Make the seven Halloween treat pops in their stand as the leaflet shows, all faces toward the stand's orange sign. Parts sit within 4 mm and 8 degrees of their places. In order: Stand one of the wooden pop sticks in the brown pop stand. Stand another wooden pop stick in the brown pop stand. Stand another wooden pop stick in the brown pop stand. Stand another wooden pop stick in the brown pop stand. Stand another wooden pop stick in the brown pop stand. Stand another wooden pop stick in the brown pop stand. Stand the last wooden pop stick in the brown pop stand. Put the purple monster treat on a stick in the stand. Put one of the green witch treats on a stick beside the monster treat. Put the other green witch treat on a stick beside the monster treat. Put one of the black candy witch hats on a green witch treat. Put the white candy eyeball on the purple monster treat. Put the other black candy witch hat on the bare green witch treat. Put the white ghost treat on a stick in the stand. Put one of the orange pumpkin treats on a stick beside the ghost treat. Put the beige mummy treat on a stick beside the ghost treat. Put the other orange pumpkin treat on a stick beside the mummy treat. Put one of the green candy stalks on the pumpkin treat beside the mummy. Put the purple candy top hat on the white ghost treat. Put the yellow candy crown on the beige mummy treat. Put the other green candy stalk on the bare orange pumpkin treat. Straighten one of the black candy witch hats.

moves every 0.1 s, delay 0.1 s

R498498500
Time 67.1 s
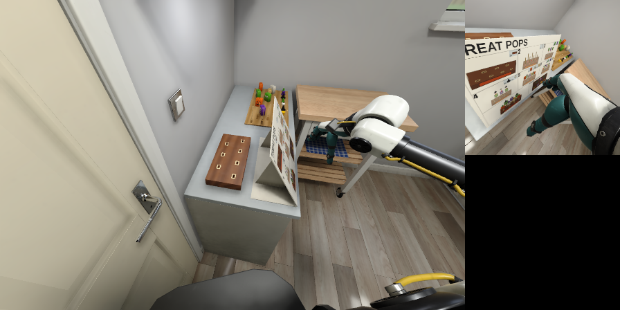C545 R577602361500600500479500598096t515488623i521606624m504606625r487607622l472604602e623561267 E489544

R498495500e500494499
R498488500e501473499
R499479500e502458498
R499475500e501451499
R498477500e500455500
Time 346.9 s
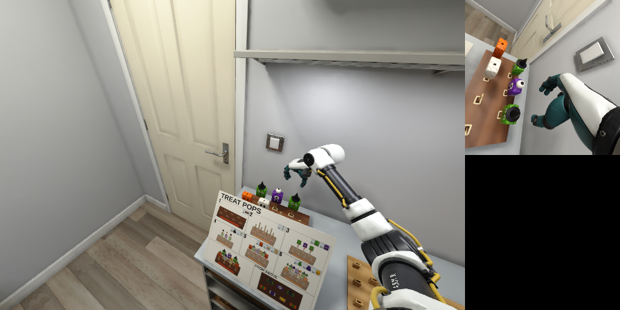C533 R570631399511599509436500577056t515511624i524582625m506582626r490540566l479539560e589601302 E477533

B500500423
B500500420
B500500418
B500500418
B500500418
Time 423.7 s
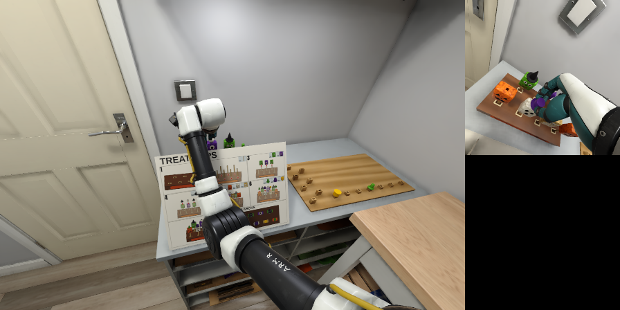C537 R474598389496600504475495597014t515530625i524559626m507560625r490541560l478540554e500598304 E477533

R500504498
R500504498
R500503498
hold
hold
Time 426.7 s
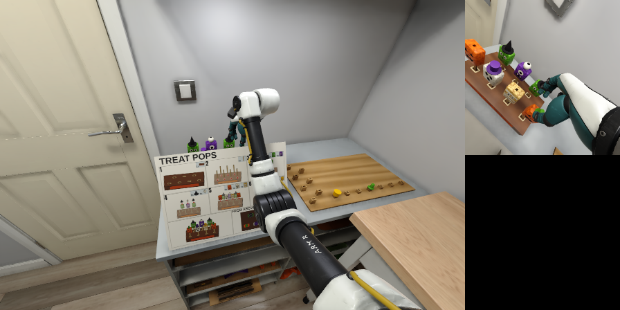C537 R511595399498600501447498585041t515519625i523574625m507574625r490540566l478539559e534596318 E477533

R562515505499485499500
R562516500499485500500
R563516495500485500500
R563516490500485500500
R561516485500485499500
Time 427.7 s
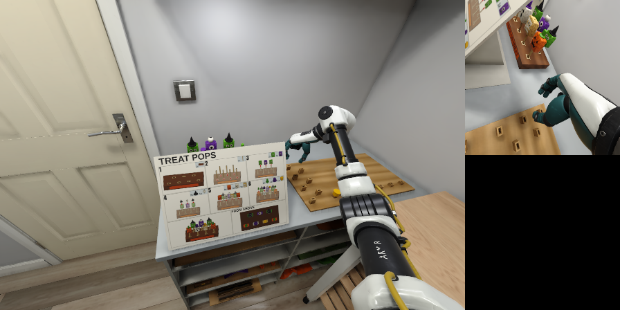C537 R571613393499600499412500547041t515519625i523574625m507574625r490540566l478539559e585588309 E477533

R555514466501487500500
R554514466501487500500
R551513467500487500500
R547512469500488500500
R538510474500490499500
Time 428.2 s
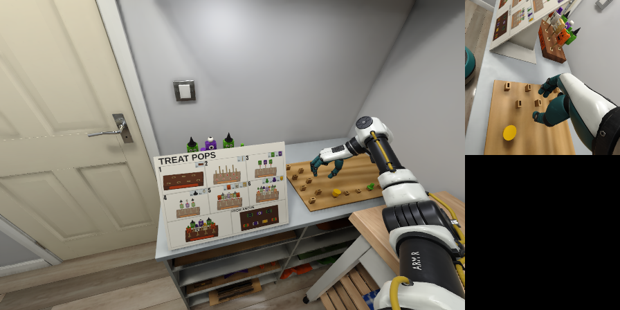C537 R599620378499600500403499526041t515519625i523574625m507574625r490540566l478539559e600581299 E477533

R530507479500492499500
R519503485
R508501492499498500500
hold
hold
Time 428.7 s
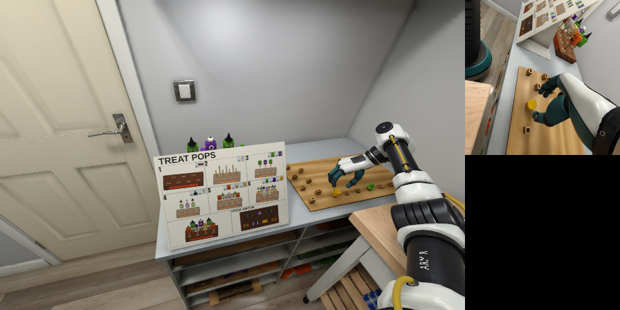C537 R613624370500600500401500515041t515519625i523574625m507574625r490540566l478539559e602578299 E477533

R498497497500500499500
hold
hold
hold
hold
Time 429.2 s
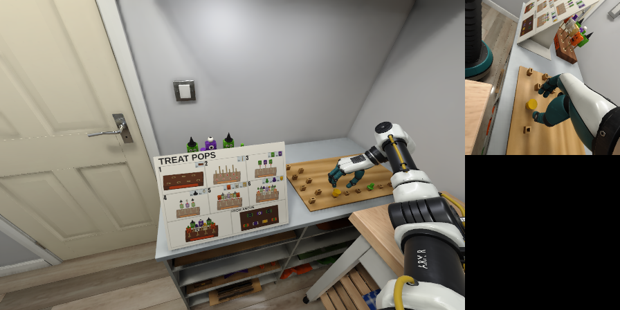C537 R613624370500600500401500515041t515519625i523574625m507574625r490540566l478539559e601578299 E477533

hold
R498498497
R497498496
hold
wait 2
R497510497
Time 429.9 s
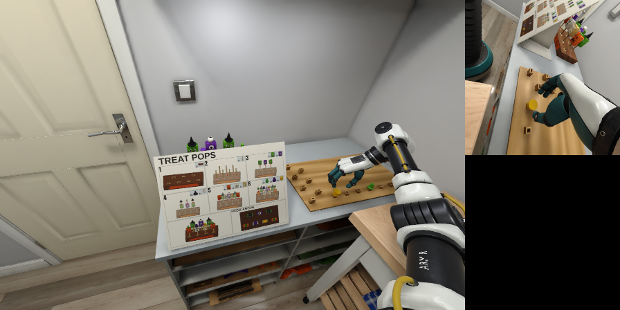C537 R612624370500600500401500515041t515519625i523574625m507574625r490540566l478539559e602578299 E477533

R497521496
R497526496
R498520497
R498512497
hold
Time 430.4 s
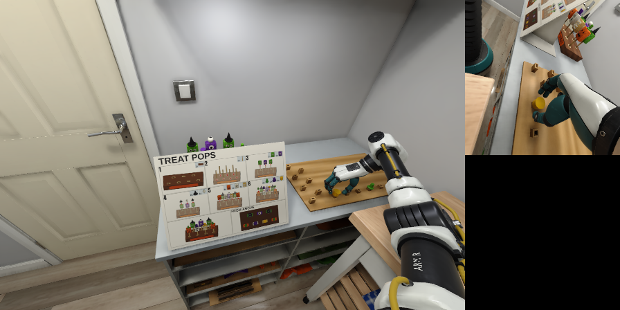C537 R612634370500600500401500515041t515519625i523574625m507574625r490540566l478539559e600581299 E477533

hold
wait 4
Rt500506500i500495500m500495500
hold
Rt500506500i500495500m500495500
Rt500506500i500495500m500495500
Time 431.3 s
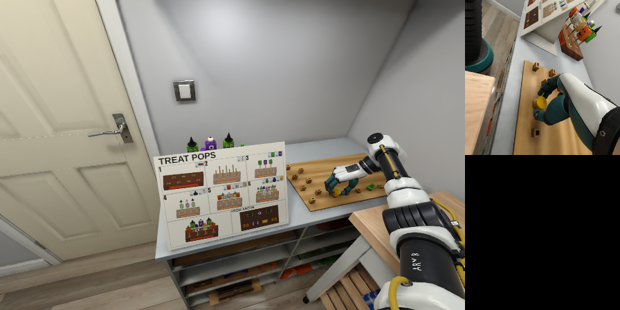C537 R612635369500600500401500515031t515524625i523570625m507570625r490540566l478539559e600582299 E477533

Rt500505500i500495500m500495500
Rt500506500i500495500m500495500
Rt500503500i500495500m500495500
Rt500503499i500499500m500499500
Rt501507498i500498499m499498499r500500498l501501499
Rr500500497l501501498
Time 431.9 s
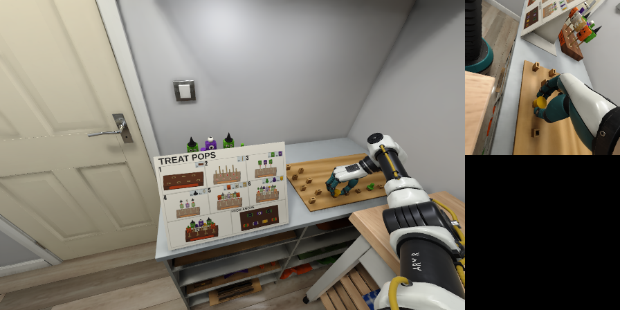C537 R612635369500600500401500515021t515528625i524564626m507564626r490540566l478539559e600582299 E477533

Rt500508498i500496499m500496498r500500497l501500497
Rr500500497l500500498
hold
Rr500501498l500501498
hold
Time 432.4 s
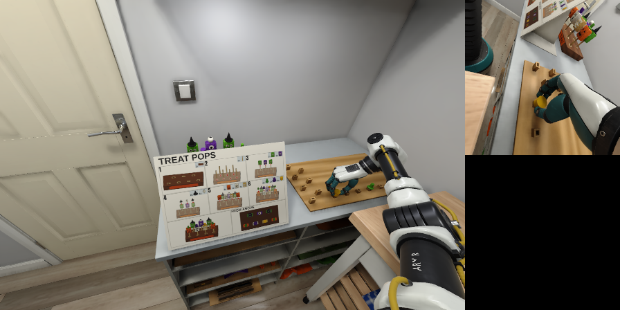C537 R612635369500600500401500515020t515529625i524564625m507565625r490540561l479540556e600582299 E477533

R498496497
R498484497
R499470497
R499453497
R498443498
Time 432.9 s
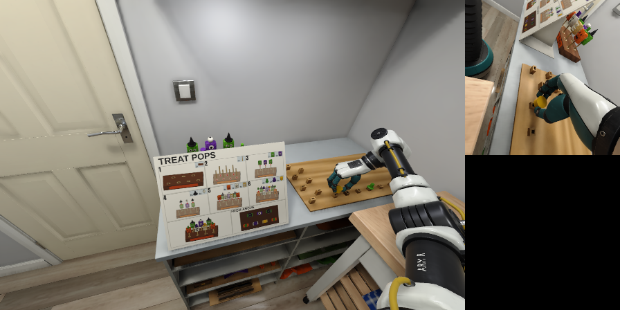C537 R612628369500600500401500514020t515529625i524564625m507565625r490541561l479540555e602580298 E477533

R494435500501501500500
R487435505500503500500
R472446515500508500500t502507499r500501499
R456462525500512501500
R445478533500516500500
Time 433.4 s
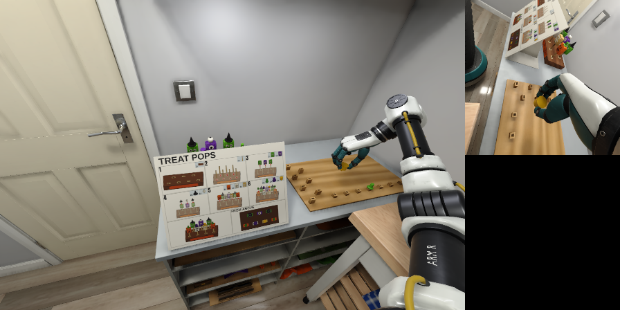C537 R605600374500600500402500521020t515529625i524564625m507564625r490541560l479540554e602572300 E477533

R442488536500517500500
R441493537500517500500
R440494536501517500500
R439493532501518500500
R437493528501518500500
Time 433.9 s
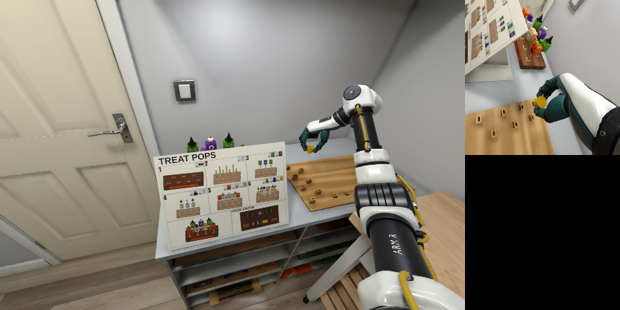C537 R577595392500600500412500548020t516529625i524564626m507564625r490542560l479540554e587579311 E477533

R435493522501519500500
R433493517501519500500
R431493511501519500500
R430492506500519500500
R430493499500519500500t500507498i499496499m500497499
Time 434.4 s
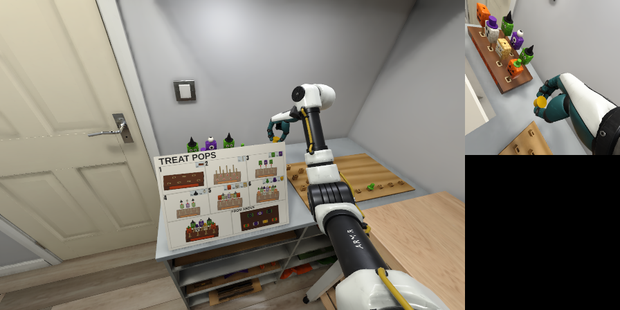C537 R544593401500600500432500573020t516529625i524564626m507564625r490542560l479540554e564588319 E477533

R430493494500519500500
R431493490501519499500
R433493487500519499500
R437493486500517500500
R444494487500515500500
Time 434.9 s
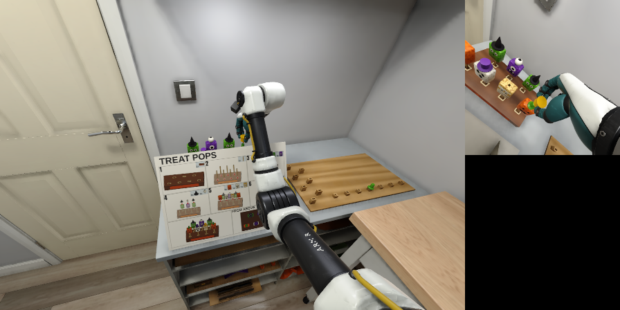C537 R511590398500600500459500591020t515529625i524564625m507564625r490542560l479540554e532594319 E477533

R455495490500512499500
R466496492500509499500
R481497495500505499500
hold
hold
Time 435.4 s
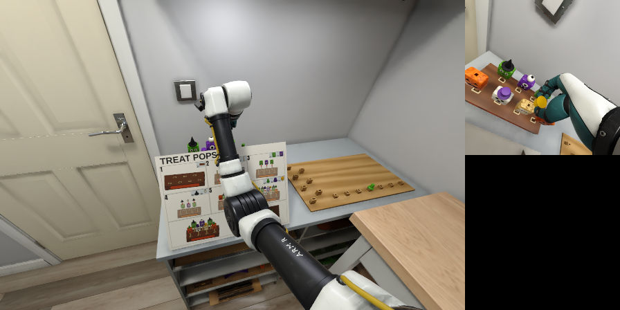C537 R494589394500600500475500597020t515529625i524564625m507564625r490542560l479540554e512593314 E477533

hold
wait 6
R500498499
R501498500
hold
hold
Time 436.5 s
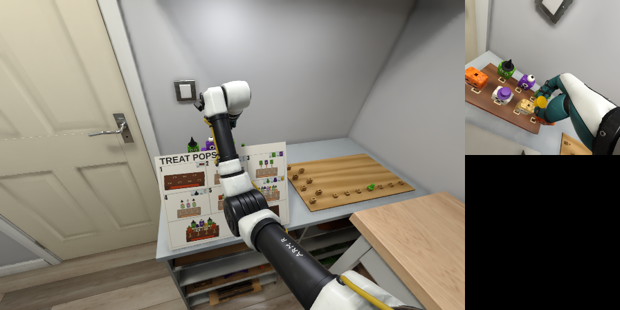C537 R494589394501600500475501597020t515529625i524564625m507564625r490542560l479540554e512593314 E477533

hold
R498508499502500501500
R497516499502500502500
R497521499
R498515499501500501500
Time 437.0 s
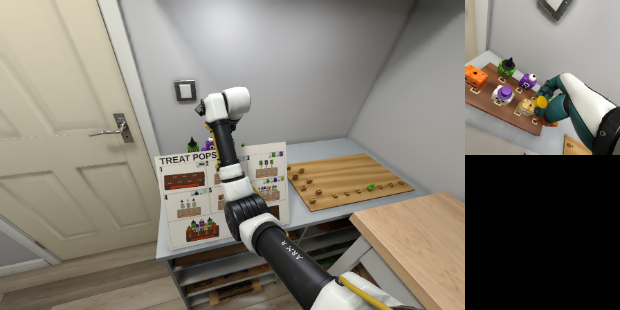C537 R493593395499600501475499597020t515529625i524564625m507564625r490542560l479540554e512596312 E477533

R499509498
R499503498
hold
hold
R499499499
R499501498
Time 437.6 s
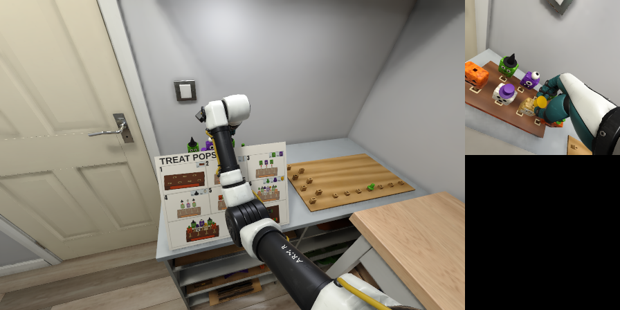C537 R493597395498600502475498597020t515529625i524564625m507564625r490542560l479540554e513599311 E477533

R499502498
R499503498
R500503498
R501503498
R502502498
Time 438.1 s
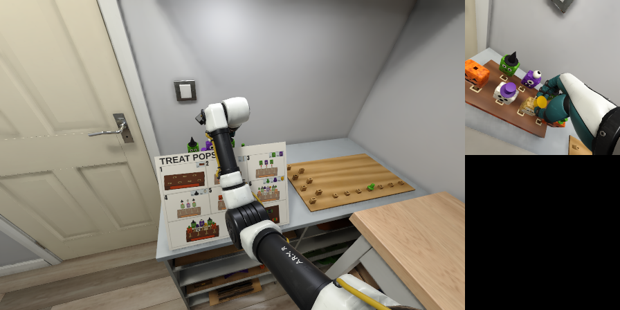C537 R493599394498600502475498597020t515529625i524564625m507564625r490542560l479540554e513600310 E477533

R503501497
R503501497
R502502497
R500502498
hold
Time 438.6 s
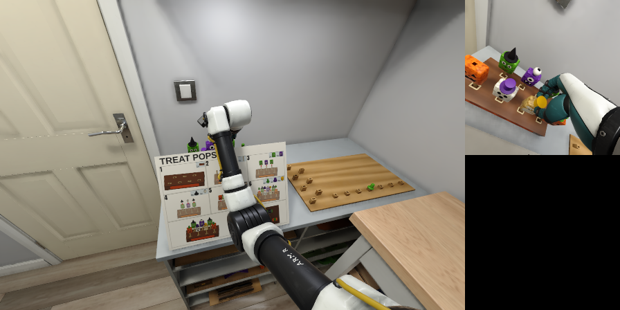C537 R494601394498600502475498597020t515529625i524564625m507564625r490542560l479540554e514602309 E477533

hold
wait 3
Rt500503500i499498500m500498500
Rt499500500i500499500m500499500
Rt500498500i500502500m500502500
Rt500496500i500505500m500505500
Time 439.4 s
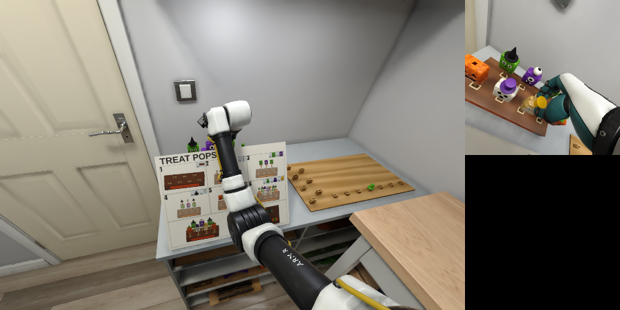C537 R494601394498600502475498597022t515528625i524564626m507565626r490542560l479540554e514602309 E477533

Rt500492500i500509500m500509500r500499502l500500501
Rm500507500r500500502l500499502
Rt500496500m500503500r500500503l501498503
Ri500501500r500500502l501499503
Rr500500502l500500502
Rr500500502
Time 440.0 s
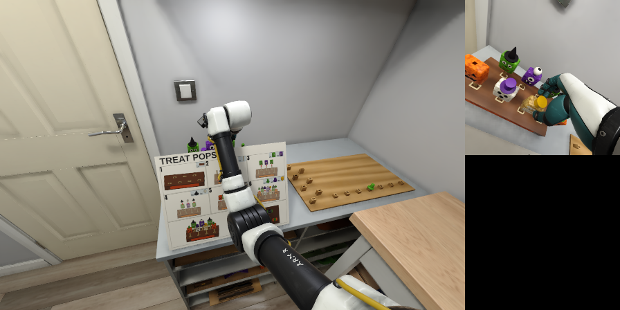C537 R494601394498600502475498597038t515520625i524573626m507573625r490541563l479539558e514602309 E477533

R500492499l500500501
R500479499r500499502
R504464499500501500500
R512453498500504500500l500500501
R528459498500508500500
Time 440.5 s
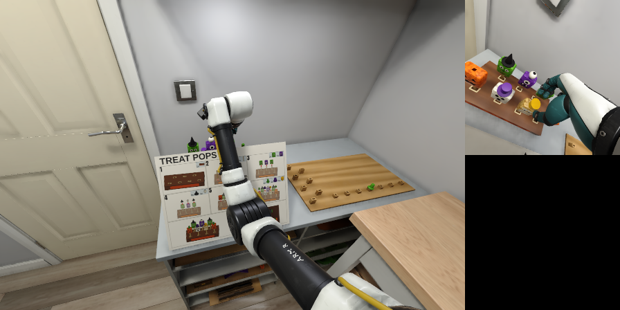C537 R496590394498600502476498597038t515520625i524573626m507573626r490540566l479539559e514596313 E477533

R547476499500513500500
R560496499499516500500
R566509499499518499500
R566513499500518499500
R565515499500518499500
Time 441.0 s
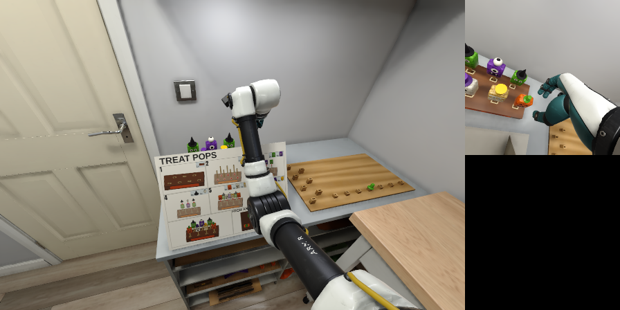C537 R521587394499600501500499600038t515520625i524573626m507573626r490540566l478539560e527596317 E477533

R564515499500518500500
R565515498499518500500
R565515498499518500500
R565515497500518500500
R566516496500519499500
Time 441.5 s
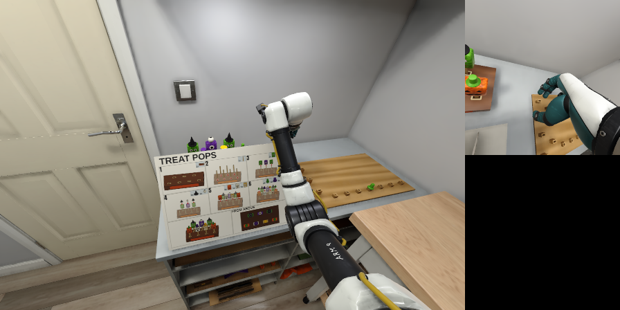C537 R553596395499600500530500595038t515520625i524573626m507573626r490540566l478539560e552602314 E477533

R566515494500519499500
R564515493500518500500
R564515492500518500500
R564515491500518500500
R565515490500519499500
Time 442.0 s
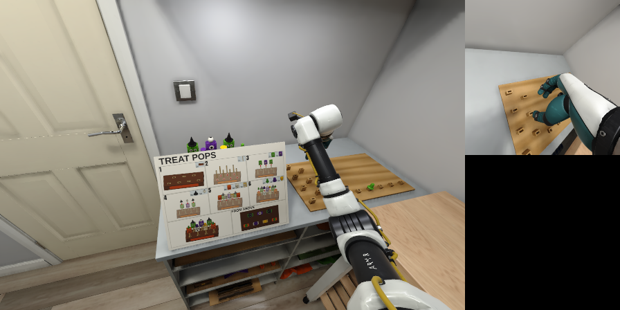C537 R585604393499600500558500581038t515520625i524573626m507573626r490540566l478539560e579600306 E477533

R564515489500518499500
R564515488500518500500
R564515487500519500500
R564515486500519500500
R564516486500519499500
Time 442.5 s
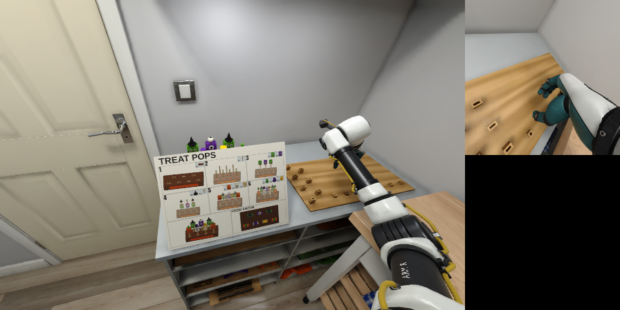C537 R617613388499600500581501559038t515520625i524573626m507573626r490540566l478539560e598591296 E477533

R564515486500518499500
R560515486500518499500
R556513487500516499500
R547511489500514499500
R536509491500511499500
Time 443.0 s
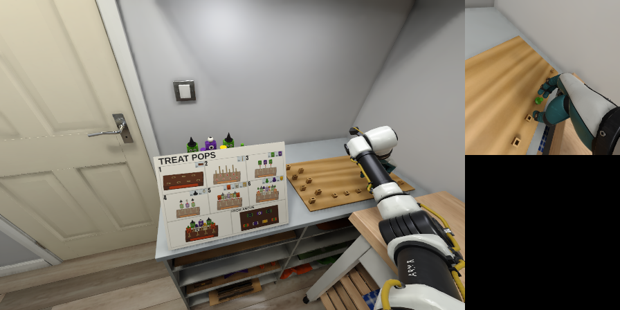C537 R648621383499600500595501532038t515520625i524573626m507573626r490540566l478539560e600587297 E477533

R521506494500507499500
R508502496
hold
hold
hold
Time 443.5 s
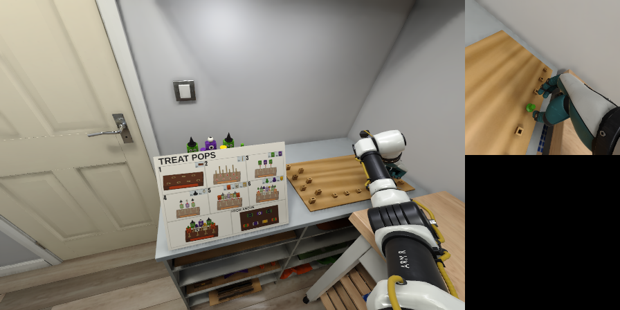C537 R656623381500600500597500524038t515520625i524573626m507573626r490540566l478539560e595586302 E477533

hold
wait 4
R498497496
hold
R498497496
hold
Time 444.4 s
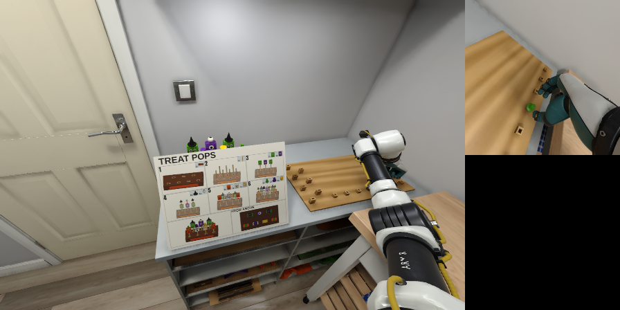C537 R656623381500600500597500524038t515520625i524573626m507573626r490540566l478539560e596586301 E477533

hold
hold
R499510497t500507500i500494500m499494500
R499521496
R498527496t500504499i500497499m500498499
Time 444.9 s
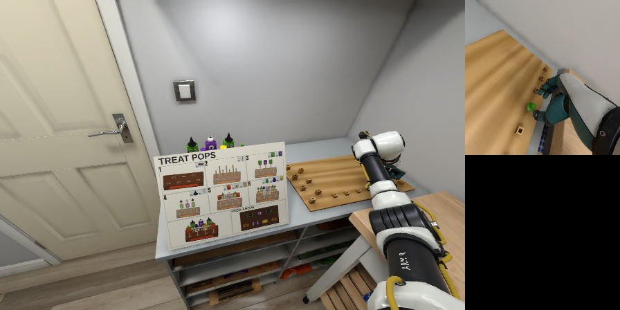C537 R656626381500600500597500524031t515524625i524570626m506570626r490540566l478539560e596586301 E477533

R499521497t500502500i500498500m500499500
R498512498t500501500m500499500
R499503498
R499498497
hold
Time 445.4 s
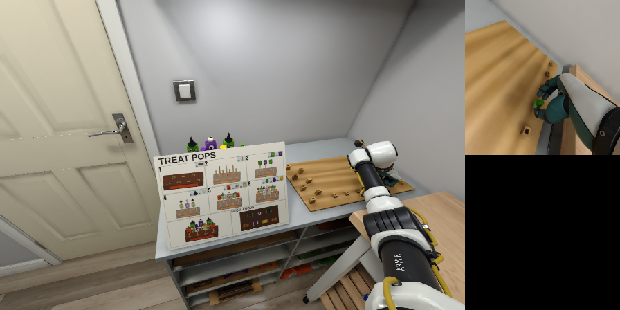C537 R656634380500600500597500524025t515527625i524567626m506567625r490540566l478539560e594590301 E477533

hold
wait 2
Rt500506499i500493499m500495500
hold
Rt500506500i500494500m500495500
Rt500504500i500496500m500495500
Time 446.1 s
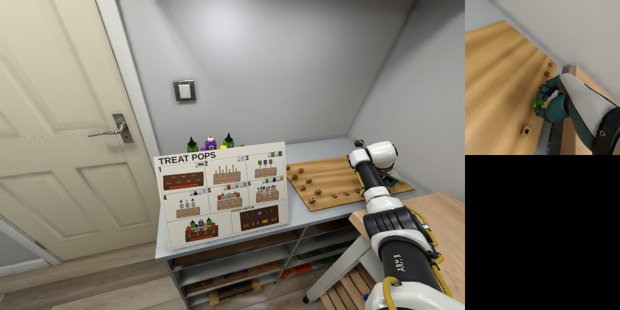C537 R656634380500600500597500524015t515532624i524561625m506562625r490540566l478539560e594590301 E477533

Rt500504500i500496500m500495500
Rt500505500i500495500m500495500
Rt500503500i499495500m500495500
Rt500502499i499499499m500499499
Rt500506498i499499499m500498499r500500498l501500498
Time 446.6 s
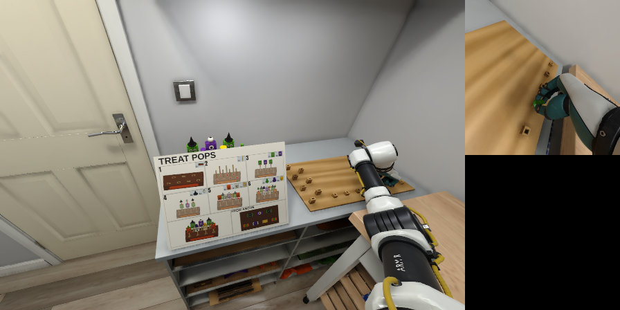C537 R656634380500600500597500524007t515535625i524556626m506556626r490540566l478539560e594590301 E477533

Rr500500497
Rt500507498i500497499m500497499l501500497
Rr500500497
hold
Rr500501498l500501498
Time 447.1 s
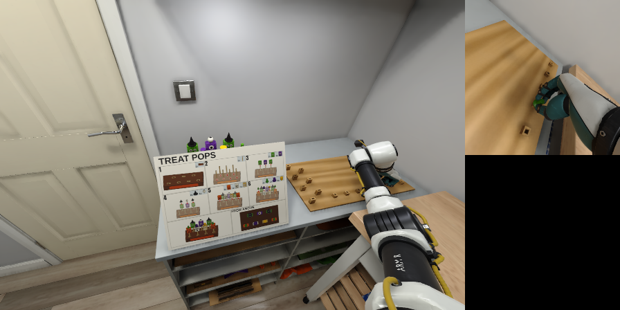C537 R656634380500600500597500524006t515536624i524556625m506557626r490540562l479539557e594590301 E477533

hold
R499496497
R499484497
R499470497r499501499
R499453497
R498442497
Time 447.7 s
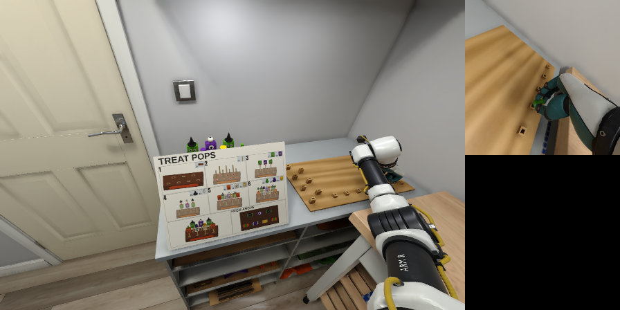C537 R656627380500600500597500524006t515536624i524556625m506557626r490541560l479540555e595588300 E477533

R498433498
R495431498500499500500
R483435501500495500500
R468444505500489500500t501505498m500496498
R450463509500483500500
